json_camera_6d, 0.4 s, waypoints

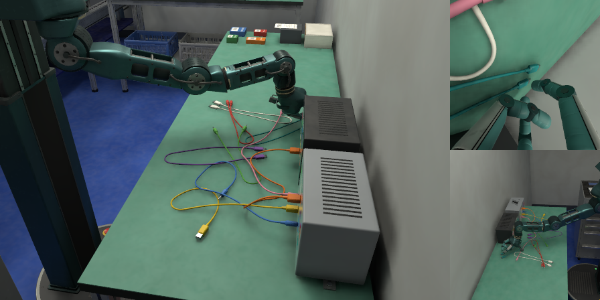R 302 -115 1268, 75 40 53, 60 -75 -29, 32, tips 0 29 106, 19 11 152, -19 11 152. Base. Camera 1488, -1 -83 -56
{"arm": {"position": [0.302, -0.115, 1.268], "rotation": [-0.285, -0.532, 0.797, 0.598, -0.749, -0.285], "gripper": 0.032, "thumb": [0.000, 0.029, 0.106], "index": [0.019, 0.011, 0.152], "middle": [-0.019, 0.011, 0.152]}, "base": [0.000, 0.000, 0.000]}

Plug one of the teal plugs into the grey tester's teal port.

{"arm": {"position": [0.304, -0.097, 1.281], "rotation": [-0.283, -0.532, 0.798, 0.598, -0.749, -0.286], "gripper": 0.032, "thumb": [0.000, 0.029, 0.105], "index": [0.020, 0.011, 0.152], "middle": [-0.019, 0.011, 0.152]}, "base": [0.000, 0.000, 0.000]}
